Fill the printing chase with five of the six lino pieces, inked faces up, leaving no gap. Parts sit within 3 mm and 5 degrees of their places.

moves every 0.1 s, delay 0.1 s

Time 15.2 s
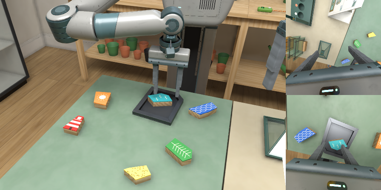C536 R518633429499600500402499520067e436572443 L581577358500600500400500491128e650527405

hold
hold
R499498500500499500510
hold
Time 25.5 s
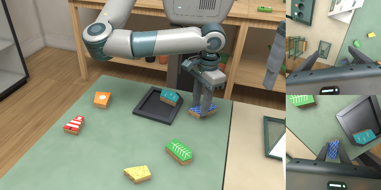C536 R547640414499600500461500592040e465582432 L581577358500600500400500491128e650527405

R484469509500491500500
R466471515500483500500e467477505
R450476522500474500500e447467512
R433486528500467500500e431468523
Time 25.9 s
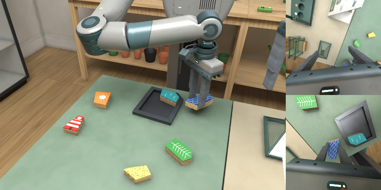C536 R542631416499600499451500587040e461577432 L581577358500600500400500491128e650526405

R424494533501462500500e424476534
R422502535501461500500e424486543
R427507533501463500500e430493547
R441509527501470501500e444496541
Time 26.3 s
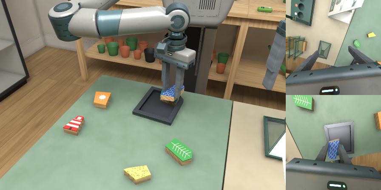C536 R520630425500600499422500562040e440569440 L581577358500600500400500491128e650526405

R458509520501478501500e462499531
R476506512e477499519
R488503506
hold
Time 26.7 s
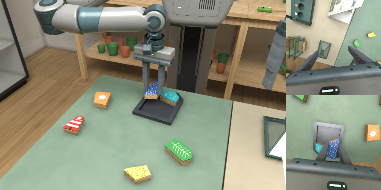C536 R507632431500600500409500542040e425568451 L581577358500600500400500491128e650527405

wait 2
R500499501
hold
R501501501
R501503502
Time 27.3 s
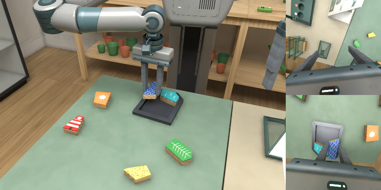C536 R506633432499600500409499542040e424568452 L581577358500600500400500491128e650526405

R501505502
R500506502
R501506501
R502506500
